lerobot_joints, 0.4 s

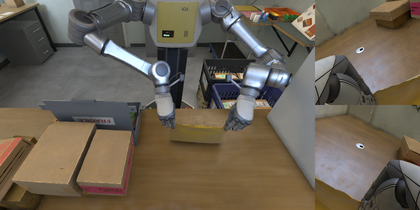R joints 86 45 -104 112 36 -54 114, 655 -26 141, -1 20 -98, 100 2 0, 0, tips 17 43 136, 18 57 136, 7 49 68, -11 47 60. L joints 40 47 -25 94 -125 71 -151, 670 200 151, -4 -21 -98, -99 15 1, 0, tips 18 -45 135, 18 -56 136, 7 -48 68, -11 -46 60. Torso joints 698. Base. Camera 1099 -71 682, -72 -3 -69, -3 100 -1
{"right_j1.pos": 86.1, "right_j2.pos": 44.8, "right_j3.pos": -103.7, "right_j4.pos": 112.3, "right_j5.pos": 36.0, "right_j6.pos": -54.3, "right_j7.pos": 114.4, "right_grip.pos": 0, "right_thumb_x.pos": 17.1, "right_thumb_y.pos": 43.1, "right_thumb_z.pos": 135.9, "right_index_x.pos": 17.9, "right_index_y.pos": 56.8, "right_index_z.pos": 136.0, "right_middle_x.pos": 6.8, "right_middle_y.pos": 48.5, "right_middle_z.pos": 67.6, "right_ring_x.pos": -10.8, "right_ring_y.pos": 46.8, "right_ring_z.pos": 60.3, "left_j1.pos": 39.8, "left_j2.pos": 47.2, "left_j3.pos": -24.9, "left_j4.pos": 94.1, "left_j5.pos": -125.2, "left_j6.pos": 70.9, "left_j7.pos": -151.3, "left_grip.pos": 0, "left_thumb_x.pos": 17.6, "left_thumb_y.pos": -45.4, "left_thumb_z.pos": 135.1, "left_index_x.pos": 17.9, "left_index_y.pos": -56.4, "left_index_z.pos": 135.9, "left_middle_x.pos": 6.7, "left_middle_y.pos": -48.3, "left_middle_z.pos": 68.0, "left_ring_x.pos": -10.7, "left_ring_y.pos": -46.2, "left_ring_z.pos": 60.2, "t1.pos": 697.9, "forward.pos": 0.0, "left.pos": 0.0, "turn_left.pos": 0.0}

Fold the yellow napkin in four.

{"right_j1.pos": 85.0, "right_j2.pos": 44.1, "right_j3.pos": -103.7, "right_j4.pos": 110.1, "right_j5.pos": 35.4, "right_j6.pos": -53.2, "right_j7.pos": 113.9, "right_grip.pos": 0, "right_thumb_x.pos": 20.2, "right_thumb_y.pos": 67.0, "right_thumb_z.pos": 127.7, "right_index_x.pos": 21.7, "right_index_y.pos": 35.8, "right_index_z.pos": 126.8, "right_middle_x.pos": 6.9, "right_middle_y.pos": 48.3, "right_middle_z.pos": 67.3, "right_ring_x.pos": -10.8, "right_ring_y.pos": 46.9, "right_ring_z.pos": 60.3, "left_j1.pos": 40.0, "left_j2.pos": 46.3, "left_j3.pos": -25.6, "left_j4.pos": 92.0, "left_j5.pos": -125.7, "left_j6.pos": 69.4, "left_j7.pos": -152.3, "left_grip.pos": 0, "left_thumb_x.pos": 19.5, "left_thumb_y.pos": -62.9, "left_thumb_z.pos": 128.4, "left_index_x.pos": 21.0, "left_index_y.pos": -39.3, "left_index_z.pos": 129.4, "left_middle_x.pos": 6.8, "left_middle_y.pos": -48.1, "left_middle_z.pos": 68.2, "left_ring_x.pos": -10.7, "left_ring_y.pos": -45.4, "left_ring_z.pos": 60.8, "t1.pos": 698.0, "forward.pos": 0.0, "left.pos": 0.1, "turn_left.pos": 0.0}
